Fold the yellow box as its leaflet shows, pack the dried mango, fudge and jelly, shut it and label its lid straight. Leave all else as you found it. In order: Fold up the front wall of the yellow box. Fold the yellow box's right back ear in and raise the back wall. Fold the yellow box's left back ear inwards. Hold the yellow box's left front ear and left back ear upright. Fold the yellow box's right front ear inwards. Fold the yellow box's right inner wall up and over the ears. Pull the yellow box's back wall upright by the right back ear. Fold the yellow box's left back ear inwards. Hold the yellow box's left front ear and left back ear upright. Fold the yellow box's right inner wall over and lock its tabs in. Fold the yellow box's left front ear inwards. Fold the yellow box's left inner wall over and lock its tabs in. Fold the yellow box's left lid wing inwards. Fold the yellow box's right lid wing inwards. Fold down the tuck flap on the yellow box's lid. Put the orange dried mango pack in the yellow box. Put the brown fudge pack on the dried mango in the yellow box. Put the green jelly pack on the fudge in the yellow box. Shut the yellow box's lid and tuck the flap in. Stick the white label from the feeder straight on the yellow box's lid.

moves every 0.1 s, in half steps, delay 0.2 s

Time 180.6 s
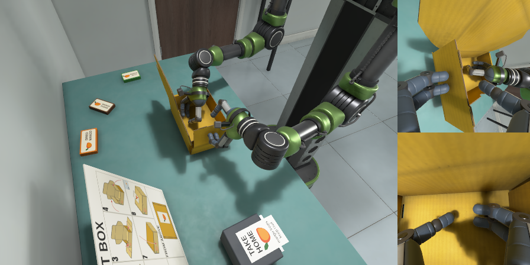C551 R491671402464588468458516590029t500476630i512523630m488522630e575623483 L515637361440565547498440580048t500533630i512468630m488469630e613622374

L562544326503478503500
L546580368499484497500
L530610411494488493500
L508630466483486484500
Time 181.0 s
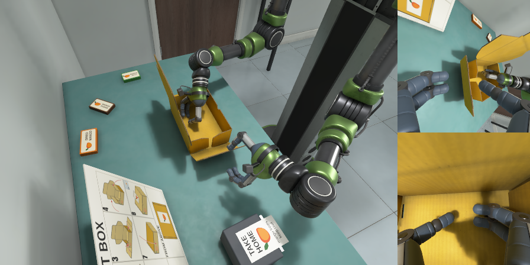C551 R491671402464588468458516590029t500476630i512523630m488522630e575623483 L525640330431560540489436576049t500533630i512468630m488468630e612620365

L490630513476486481500
L481606544484490487500
Rm500517510 L480572552500498500500
L485522539508504506500
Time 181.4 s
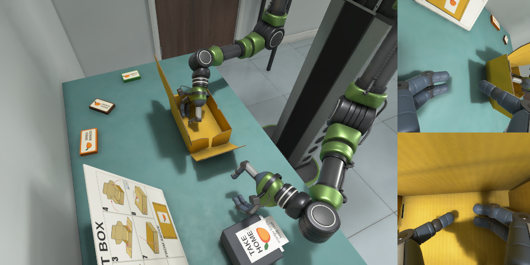C551 R491671402464588468458515590029t500476630i512523630m488522630e575623483 L527662325434569529478445581048t500533630i512468630m488468630e613621366

L490486522508506506500
L494474508
L497482503
hold
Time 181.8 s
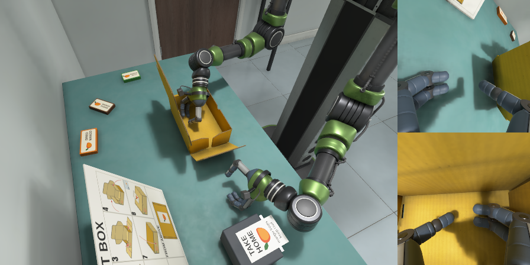C551 R491671402464588468458515590029t500476630i512523630m488523630e575623483 L525664330432566533481442579048t500533630i512468630m488468630e613621367

hold
hold
L484490541506510502500
L471476583508520506500
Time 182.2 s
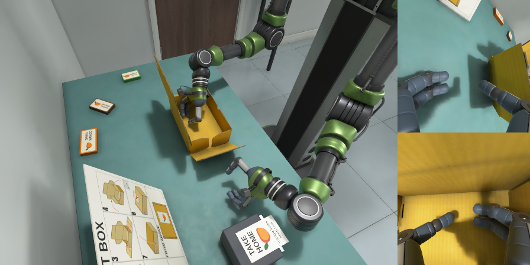C551 R491671402464588468458515590029t500476630i512523630m488522630e575623483 L525662330432565534482441579048t500533630i512468630m488468630e613621367

L461450610512526507500
L461428612510528507500
L462420608508526501500
L461430610505524498500
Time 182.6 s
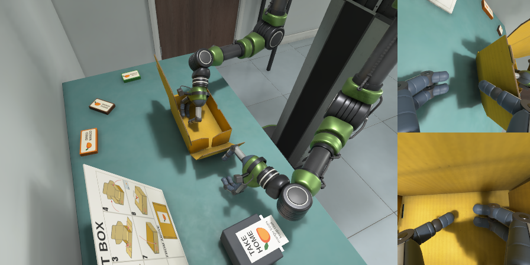C551 R491671402464588468458515590029t500476630i512523630m488522630e575623483 L520654347436561546495436577048t500533630i512468630m488468630e613622371

L459460615503524493500
L457494619502522490500
L458524613501516487500
L462546599497506486500t500496500i500504500m500504500
